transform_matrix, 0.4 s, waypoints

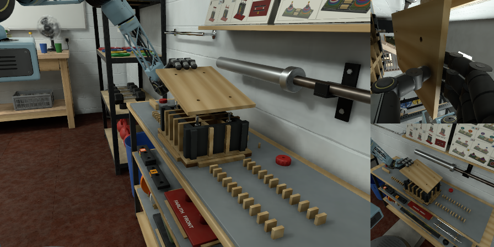R 647 81 240, -8 -94 34, 3 34 94, 5, tips 0 -14 171, 30 15 179, 0 15 179, -30 15 179. Camera 180 -799 389, 44 83 -33, 89 -47 1
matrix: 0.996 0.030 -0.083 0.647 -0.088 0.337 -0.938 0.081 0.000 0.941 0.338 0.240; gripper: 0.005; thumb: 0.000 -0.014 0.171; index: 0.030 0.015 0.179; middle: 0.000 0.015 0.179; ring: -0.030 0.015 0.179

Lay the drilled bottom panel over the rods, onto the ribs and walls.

matrix: 0.994 0.042 -0.100 0.651 -0.108 0.358 -0.927 0.075 -0.003 0.933 0.361 0.218; gripper: 0.000; thumb: 0.000 -0.004 0.170; index: 0.030 -0.007 0.167; middle: 0.000 -0.010 0.165; ring: -0.030 -0.007 0.167
